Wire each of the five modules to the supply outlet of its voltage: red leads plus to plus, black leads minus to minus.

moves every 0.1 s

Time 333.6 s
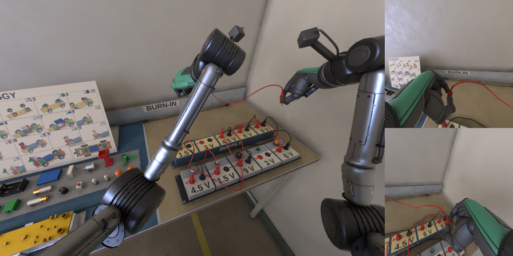C540 R570559350473593525542488590001t517534607i518556609m507545562r490544556l478543550e585589272 L499559357513590541583514445001t518466607i518444608m506455563r490457556l478458551e471579280 E500531

hold
hold
hold
hold
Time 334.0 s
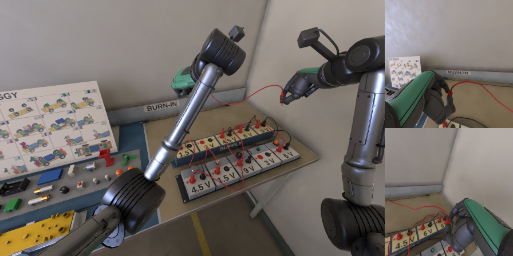C540 R570559350473593525542488590001t517534607i518556609m507545562r490544556l478543550e585589273 L500559357513590542583514445001t518466607i518444608m506455563r490457556l478458551e472580281 E500531

hold
hold
hold
R500500500500500501500 L501500501
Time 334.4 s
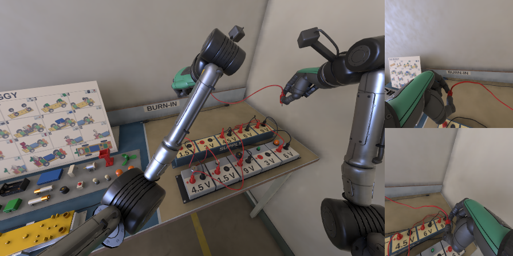C540 R570559350473593525542488590001t517534607i518556609m507545562r490544556l478543550e585589273 L500559357513590542583514445001t518466607i518444608m506455563r490457556l478458551e472580281 E500531

R502503502501502504500 L505503505503498496500e498500501
R505505505502504509500 L510505510506496492500e496500502
R507507506502505511500 L516507516508495490500e494497504
R507509505502505512500 L520508518508495490500e495494506
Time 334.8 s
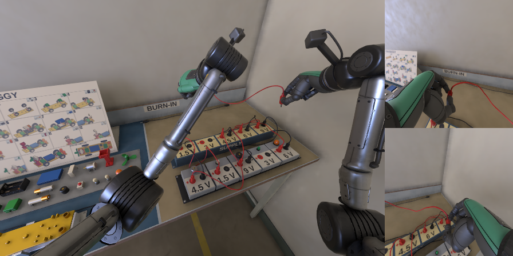C540 R571560352465589528547491588001t517534607i518556609m507545562r490544556l478543550e584592271 L504560361518586548586510450001t518466607i518444608m506455563r490457556l478458551e470579282 E500531

R503516497502504511500 L519514510507495491500t500485492i503514491e493500503
R498526487502504510500 L515521499507496491500t501483489i504516488e490510498
R493534479501503508500 L508527488506497492500t501483490i504516489r500500499e483518494
R490540475501503506500 L502533481504498494500t501487493i503513491m500499499e476521493
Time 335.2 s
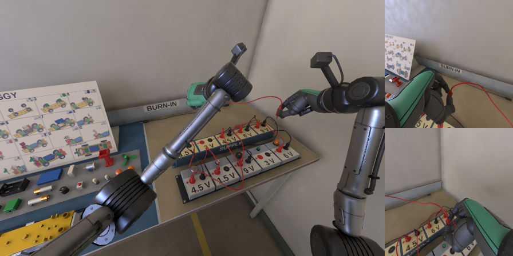C540 R570572347454582532553497585001t517534607i518556609m507545562r490544556l478543550e579601262 L510569361525577559590503457001t517466607i518443608m506455563r490457556l478458551e466582282 E500531

R490547475501502505500 L499541479503498495500e469520494
R491551479501502504500e490525443 L498546482503498496500t501486492i503514490e466517495
R493550485500501504500e498516446 L498547487502499497500t502483490i504517488e469512496
R496546490500501503500e498511454 L499545491501499497500t502480488i504519486m500501501e477511494
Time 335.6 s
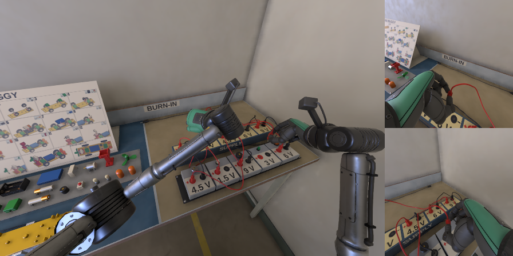C540 R567589340450580534555499583001t517534607i518556609m507545562r490544556l478543550e575611240 L510585355527573562591501459002t517466607i519443608m506454562r490457556l478458551e454589279 E500531

R498539494e495507466 L499538494t503478486i505521484
R499532496e501503474 L499531496t502482489i504518487m501500500l500499499
R499523498e510499480 L500522499t501486492i503514490m500499499r500499499
R500517499e509498486 L500516500t502486492i503514491
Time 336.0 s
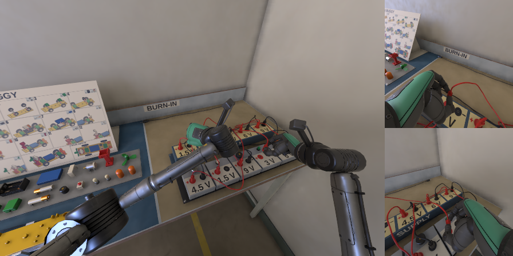C540 R567604338449579535556500583001t517534607i518556609m507545562r490544556l478543550e576612228 L510599354528573563592500460002t517466607i518443608m506454562r490456555l478457550e450593276 E500531

R500511500 L500510500i503514492
R500506500 L500506500l500501501
R499502500 L500503500
hold
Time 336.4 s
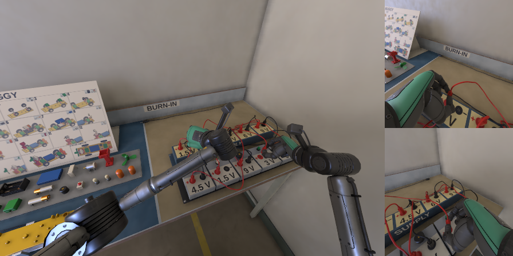C540 R567606338449579535556500583001t517534607i518556609m507545562r490544556l478543550e577612226 L510602354528573563592500460002t517466607i518443609m506454562r490456555l477458551e449594275 E500531

hold
hold
R500505501503500500500 L499504499502500500500
R501509502505499499500 L498509498504500500500
R501509501t501515491i503485490r500499500l500499500 L499510498
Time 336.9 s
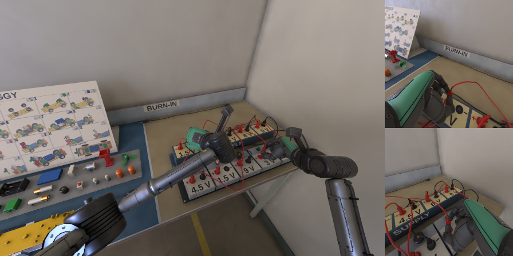C540 R567608338449578537556497583001t517534607i518556609m507545562r490544556l478543550e576612224 L510604354528571564591501460002t517466607i518443609m506454562r490456555l477458551e448595274 E500531

R500505500t501514492i503487491 L499506500
R500505499 L500504500
R500504500 L500504500
R500503500 L500504500
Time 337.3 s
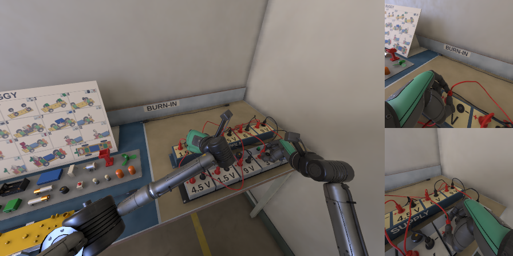C540 R567610338450578538555496583001t517534607i518556609m507545562r490543556l478542550e575613223 L509606354528571565592501460002t517466607i518443609m506454562r490456555l477458551e448596273 E500531

R500503500 L500503500
hold
L500502500t502483490i503516489m500501501r500501501l501500500
Rt502516491i503484490 L500502500t502480488i504519487
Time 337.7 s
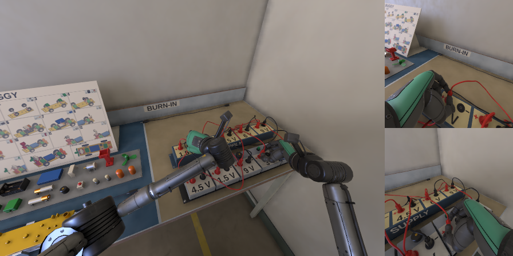C540 R567611338450578538555495583001t517534607i518557608m507545562r490543556l478542550e575613222 L509606354528571565592501460002t517466607i518443609m506454562r490456555l477458551e448596273 E500531

Rt502519488i504482487 Lt503478486i505521485
Rt503522486i504480485 Lt503476484i504523482
Rt502519489i503482487 Lt504473482i506525480
Rt503523486i504479484 Lt504472480i506526479
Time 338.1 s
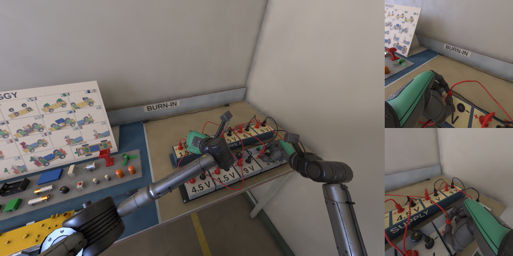C540 R567611338450578538555496583001t517534606i519557608m507545562r490543556l478542550e575613222 L509606354528571565592501460001t518465607i519443609m506455563r490457556l478458551e448596273 E500531

R500501501499501501500t504525483i505477481
R500501501498501501500t504527481i505475479 L500502501499500500500i506526478
R500503501498500500500i506475479 L500504501
R500505501 L500506501
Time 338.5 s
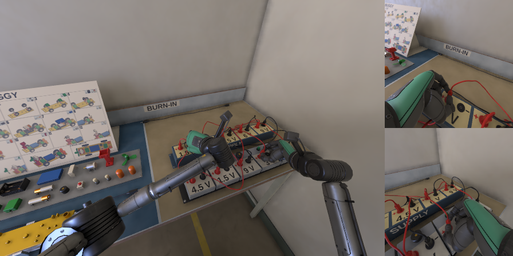C540 R567611339449578537556497583001t517535607i519557608m507545562r490543556l478542550e575613223 L509606354528571565591501460001t518465607i519443609m506455563r490457556l478458551e448596273 E500531

R500507500 L500508500500500501500
R499508500501500499500 L500508501
R499508500 L500509500500500501500
R499510500 L500511501500500501500
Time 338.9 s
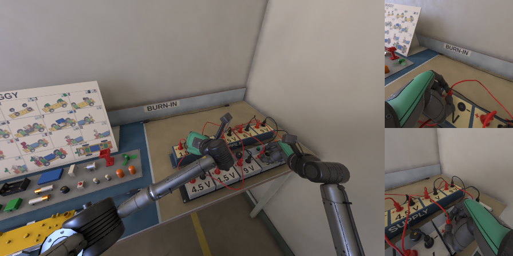C540 R567613339450578538556496583001t517535607i519557608m507545562r490543556l478542550e575613223 L509608354528571565591502460001t518465607i519443609m506455563r490457556l478458551e448597273 E500531

R500511501 L501512501
R500512501 L501511502
R499510500500500500500 L501509501500500501500
R499511500 L501510501
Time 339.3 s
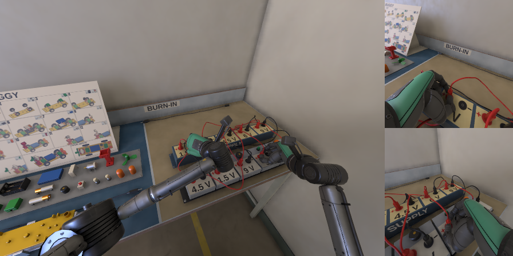C540 R567614339450578539556495583001t517535606i519557608m507545562r490543556l478542550e575613222 L510610354527570566591503459001t519465607i519443609m506455563r490457556l478458551e448597272 E500531

hold
hold
hold
L501507502494500503500
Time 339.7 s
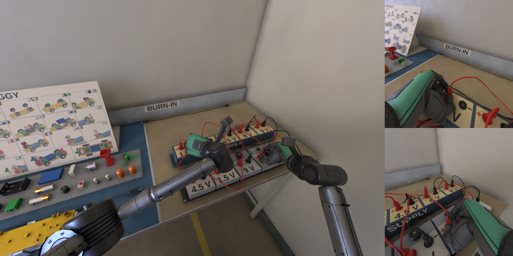C540 R567614339451578539556494583001t518535606i519557608m507545562r490543556l478542550e575613222 L510610354527570566591504459001t519465607i519443609m506455563r490457556l478458550e448597273 E500531

L502505503490500505500
L502506503491500505500
R500511500 L501507502495500503500
L501509502496500502500e501497503
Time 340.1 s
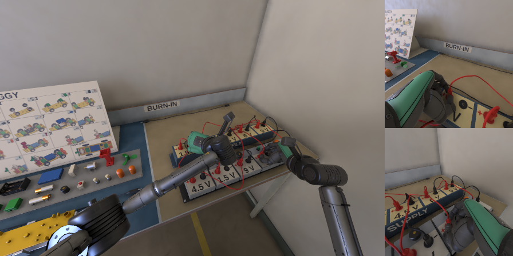C540 R567614339451578539556494583001t518535606i519557608m507545562r490543556l478542550e575613222 L510610354523578559591504459001t520465607i519443609m506455563r490457556l478458551e451595274 E500531

L501511502
L501512502497500501500
L500510501
L500511501
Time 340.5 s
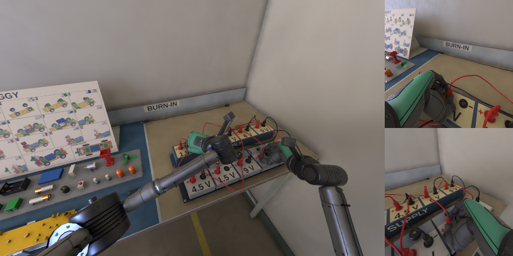C540 R567614339451578539556494583001t518535606i519557609m507545562r490543556l478542550e575613222 L510611354522579557591504459001t520465607i519443609m506455563r490457556l478458551e451594275 E500531

L500512501
L500513501
L500514502
hold
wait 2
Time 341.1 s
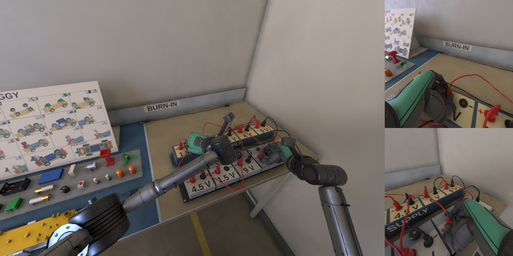C540 R567614339451578539556494583001t518535606i519557609m507545562r490543556l478542550e575613222 L510611354523579557591504459001t520465606i519442608m506455563r490457556l478458551e451595275 E500531

R499505500 L500506502
R499500500 L500500502
R499498501 L500499502
L500499501
